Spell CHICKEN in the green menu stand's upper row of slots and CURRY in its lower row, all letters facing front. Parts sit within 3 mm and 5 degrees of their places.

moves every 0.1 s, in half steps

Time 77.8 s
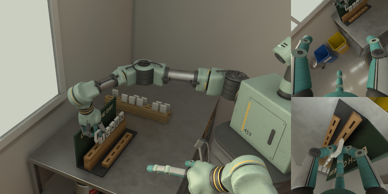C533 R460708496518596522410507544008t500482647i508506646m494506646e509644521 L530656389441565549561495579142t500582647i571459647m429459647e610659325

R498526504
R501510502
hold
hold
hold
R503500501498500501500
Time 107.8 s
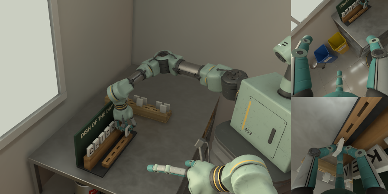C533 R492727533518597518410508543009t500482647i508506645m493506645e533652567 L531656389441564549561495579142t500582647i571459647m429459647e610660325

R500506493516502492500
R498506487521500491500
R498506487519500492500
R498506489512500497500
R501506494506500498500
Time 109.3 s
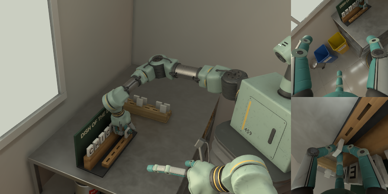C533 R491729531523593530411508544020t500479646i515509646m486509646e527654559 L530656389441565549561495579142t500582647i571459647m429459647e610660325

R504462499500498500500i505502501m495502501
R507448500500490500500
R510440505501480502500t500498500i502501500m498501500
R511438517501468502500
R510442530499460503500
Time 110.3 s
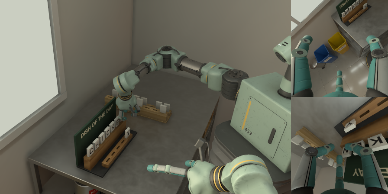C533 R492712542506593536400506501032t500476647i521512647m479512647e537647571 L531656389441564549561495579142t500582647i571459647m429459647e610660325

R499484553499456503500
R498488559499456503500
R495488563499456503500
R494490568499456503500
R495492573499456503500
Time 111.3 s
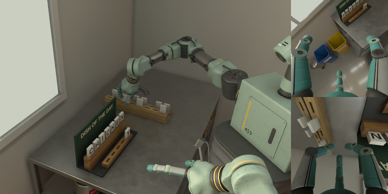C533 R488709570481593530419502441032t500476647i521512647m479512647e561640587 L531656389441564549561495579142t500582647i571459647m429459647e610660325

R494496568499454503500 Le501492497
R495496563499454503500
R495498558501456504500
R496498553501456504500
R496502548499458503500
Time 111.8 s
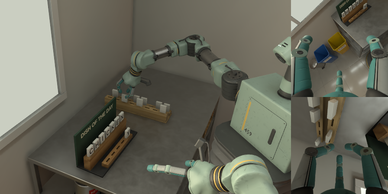C533 R486709585469593521446501416032t500476647i521512647m479512647e571639591 L531656389441565549561495579142t500582647i571459647m429459647e610659325

R494508554499466503500
R493518559501476502500
R497524550500486500500
R499524532
R500518514500498500500
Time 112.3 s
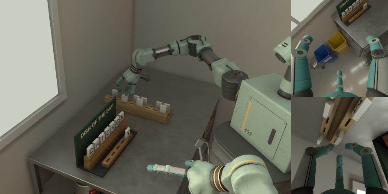C533 R485713596466593514462500408032t500476647i521512647m479512647e573640591 L530656389441565549561495579142t500582647i571459647m429459647e610659325

R502508506
hold
hold
hold
R504510499
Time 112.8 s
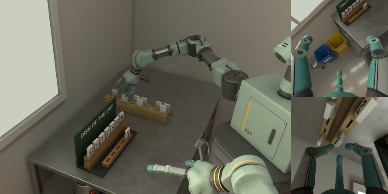C533 R485715597465593514462500408032t500476647i521512647m479512647e573640591 L531656389441564549561495579142t500582647i571459647m429459647e610659325

R504526499t500505500i496498500m504498500
R503536501i495497500m504497500
R503536501t500505500i495497500m504497500
R503530501t500505500i495497500m505497500
R503520498t500505500i495497500m505498500
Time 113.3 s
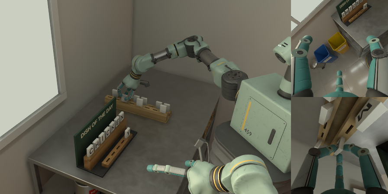C533 R485723597465593515462500408019t500483647i515509647m484509647e571640591 L530656389441565549561495579142t500582647i571459647m429459647e610659325

R503510498t500503500i495497500m505498500
R503504498t500500499i499499499m505497499
Rm505496499
Rt500500499m505496499
Rm504497500
Rt500504499i497498499m503497498
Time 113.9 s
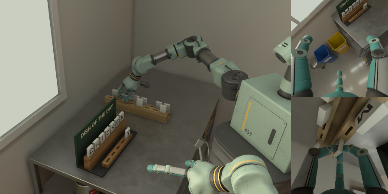C533 R485724597465593515462500408014t500482647i513508646m490507647e570641590 L530656389441565549561495579142t500582647i571459647m429459647e610659325

Rt500507497i494496497m505496496
Rm504496496
R503494501
R502488499t500505498m503495497
R503476498i497496499
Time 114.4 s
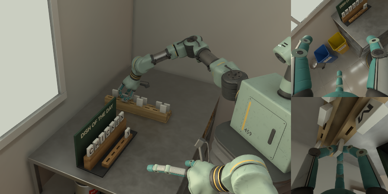C533 R485723597466593515462500408011t500483646i510507645m491507646e570641591 L530656389441565549561495579142t500582647i571459647m429459647e610659325

R503462498500504500500
R503436498498514501500
R499412496497528499500e507500503
R496396491499538498500i496497498m504496498e496500498
R491394482498544497500
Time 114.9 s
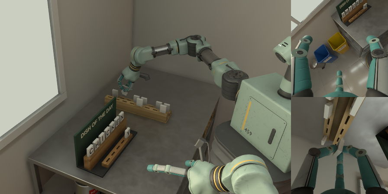C533 R484707596469593519447499415011t500483646i510507646m491507646e572640591 L531656389441564549561495579142t500582647i571459647m429459647e610659325

R485402474498546497500
R479412464498546497500
R471424452498546497500
R462436439498546497500
R454452425498548497500
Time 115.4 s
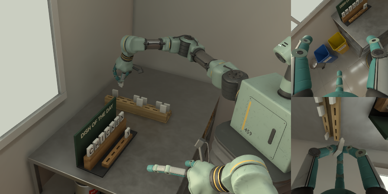C533 R478690587479594526421499439010t500483646i509507646m492507646e561640587 L530656389441565549561495579142t500582647i571459647m429459647e610659325

R446464413498548497500
R444478403498548497500
R447486396499546498500
R460490395499546498500
R475490395499546498500
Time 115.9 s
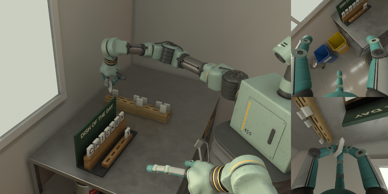C533 R466687565492595529404501471010t500483646i509507646m492507646e538644572 L530656389441565549561495579142t500582647i571459647m429459647e610659325

R496492398499548498500
R511492400498548497500
R531492401498548497500
R547492403498548497500
R564496404498548497500
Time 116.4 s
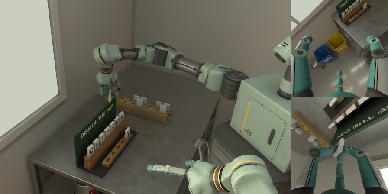C533 R470686543505596529400503507010t500483646i509507645m492507646e528641562 L530656389441565549561495579142t500582647i571459647m429459647e610658325

R573500410496548498500e491466487
R572512417496546498500e492470488
R567526428496546498500
R558550436498540497500
R549572447498530497500
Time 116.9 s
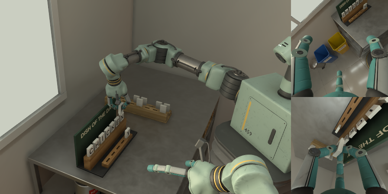C533 R485692526515596524408505539010t500483646i509507645m492507646e527636560 L531656389441564549561495579142t500582647i571459647m429459647e610658325

R533598459
R521614474497508499500
R508620487
R501614497e494562487
R497588502e494552487
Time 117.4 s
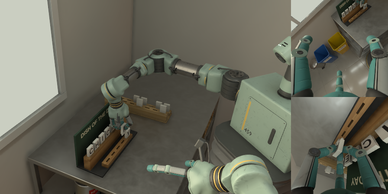C533 R487717521517596522410506544010t500483646i509507645m492507646e526647558 L530656389441565549561495579142t500582647i571459647m429459647e610658325

R498560501e495534489
R500530500
R502512499
hold
hold
R503496501
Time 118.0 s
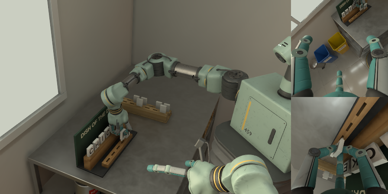C533 R487724522517596522410506544010t500483646i509507645m492507646e525651558 L531656389441564549561495579142t500582647i571459647m429459647e610658325

hold
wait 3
R504502499499498503500
R504506499
R506510501498498504500
R504510502496498505500
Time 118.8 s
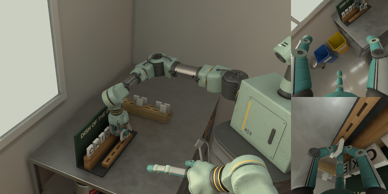C533 R487725522516596521410505543010t500483646i509507645m492507646e526652558 L531656389441564549561495579142t500582647i571459647m429459647e610658325

R505510504493498504500
R506506506493500504500
R507504507
R507504503502500499500
R502504496511500495500
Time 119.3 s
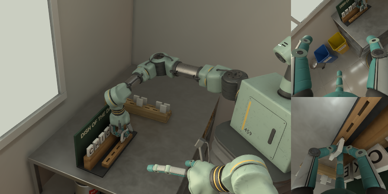C533 R488727523513597518410504542010t500483646i509507645m492507646e528652561 L531656389441564549561495579142t500582647i571459647m429459647e610658325

R498506489519500492500
R497506488521500491500
R498506489517500494500
R500506493511500495500
R501504494
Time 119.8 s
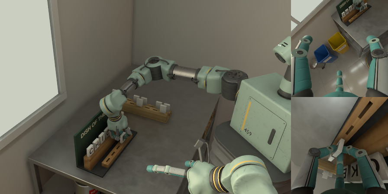C533 R487729521519593530410504543010t500483646i509507645m492507646e523654553 L530656389441565549561495579142t500582647i571459647m429459647e610658325

R502502499
hold
R503500498
hold
hold
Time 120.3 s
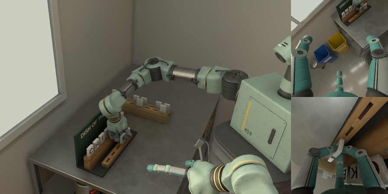C533 R487730521519593531410504543010t500483646i508507645m492507646e522654552 L531656389441564549561495579142t500582647i571459647m429459647e610658325

hold
R503496501t500503499i499498499m502498499
Rt500501500i500499500m500499500
R504494499t500499500i501501500m499501500
R504490499t500497500i503501500m497501500
R504476499t500496500i504502500m496502500
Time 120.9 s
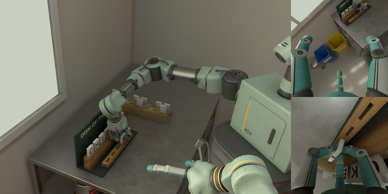C533 R487730521519593531410505543013t500481647i509508645m491508646e522654552 L530656389441565549561495579142t500582647i571459647m429459647e610658325

R506458501500498500500t500495499i507503500m492504500
R520442509500488500500t500497500i507503501m492503501
R536438519500476500500t500499500i507502501m493502501
R550446532498464501500t500499500i506502501m495502501
R554460543498458501500m496501500
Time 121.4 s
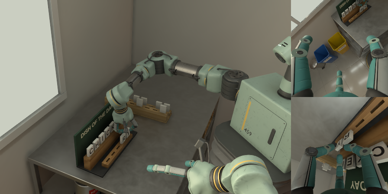C533 R493718525514594533404504528030t500476646i519512646m481512647e526649559 L531656389441564549561495579142t500582647i571459647m429459647e610658325

R553474552498456501500
R549482554500456500500
R550486558500454500500
R552488562500454500500
R558490567498454501500
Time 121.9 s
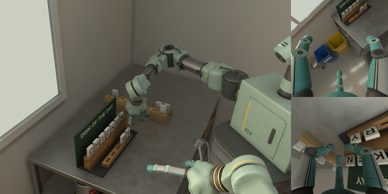C533 R503715537501594535400504493032t500476646i521512647m479512646e540647573 L530656389441564549561495579142t500582647i571459647m429459647e610658325

R560492571498454501500
R561492575498454501500
R562492577501454502500
R561494579501454502500
R562494577500454500500e622478552
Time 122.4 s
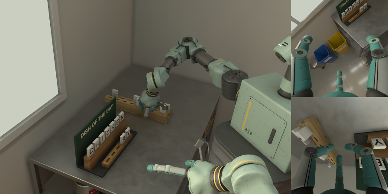C533 R516714554488594532409502459032t500476646i521512647m479512646e563641588 L531656389441564549561495579142t500582647i571459647m429459647e610658325

R562494577498454501500e634482544
R562492577498454501500e643490536
R561492579498454501500e648496526
R560494578500452500500e648504516
R557494573500452500500e645510506
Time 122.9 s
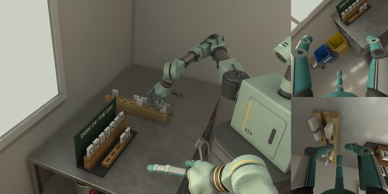C533 R529713571477594525429501430032t500476646i521512647m479512646e595639595 L531656389441564549561495579142t500582647i571459647m429459647e610659325

R554496568500452500500e634512497
R548496562498454501500e619518489
R544496557498454501500e607520485
R543498555501460502500
R544502553501466502500
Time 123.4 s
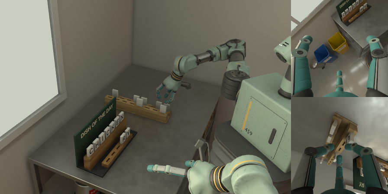C533 R539713584470594515456500410032t500476646i521512647m479512646e622643592 L531656389441565549561495579142t500582647i571459647m429459647e610659325

R537504545
R530506535500490500500
R519506521
R509502511
hold
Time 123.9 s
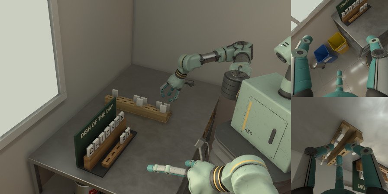C533 R544715590469594513462500407032t500476646i521512647m479512646e631644590 L530656389441564549561495579142t500582647i571459647m429459647e610659325

hold
hold
R503518501e500522500
R503540501
R503556501e489528502
R503558501t500504500i497498500m503498500e486512504
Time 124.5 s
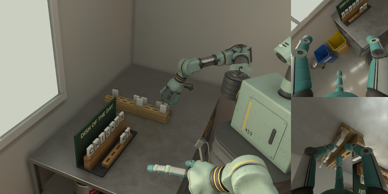C533 R544722591469594513462500407032t500476646i521512647m479512646e630648590 L531656389441564549561495579142t500582647i571459647m429459647e610659325

R503552501i496497500m504498500e478496507
R503544501t500504500m504498500e477488508
R503532501t500504500i496497500m504498500e481486508
R504520499t500504500i496498500m504498500e484486505
R503510498t500504500i496498500m504498500e486488504
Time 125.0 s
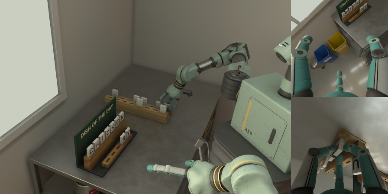C533 R544731591469594513462500407019t500482647i515509647m485509647e626647591 L530656389441564549561495579142t500582647i571459647m429459647e610659325

Rt500502500i495498500m504498500e486484504
Rt500499500i500499500m504497500
R503500501i501500500m505497500
Rm505497500
Rm505496500
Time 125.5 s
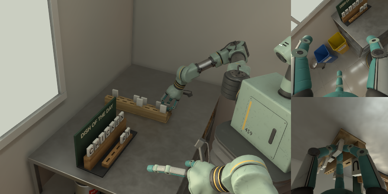C533 R544731591469594513462500407016t500481647i514508647m490507648e625644591 L531656389441565549561495579142t500582647i571459647m429459647e610659325

Rt500504498i495497498m503497497
Rt500507497i492495496m505496495
Rm504496496
R502494499i497497498
R502492499t500505498i499497499
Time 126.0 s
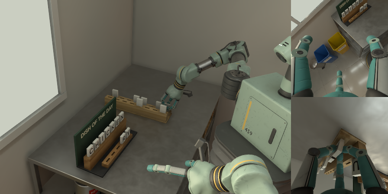C533 R544731591469594513462500408011t500482646i510507645m492506646e625645591 L531656389441565549561495579142t500582647i571459647m429459647e610658325

R502484499
R503474498m502495498
R501452497499508498500
R497426495499520498500e491450501
R486408490499532498500e475442502
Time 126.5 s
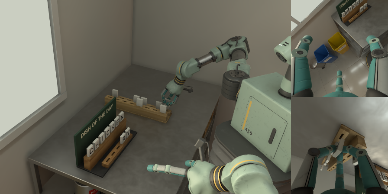C533 R544722591471594515455500410011t500482646i510507645m491506646e624639592 L531656389441565549561495579142t500582647i571459647m429459647e610658325

R475402483497540499500e459436503
R459408477496544498500e435436506
R444418469496544498500t500506498i500496499m501494498e413440506
R433434463498544497500e395454507
R420448454498544497500
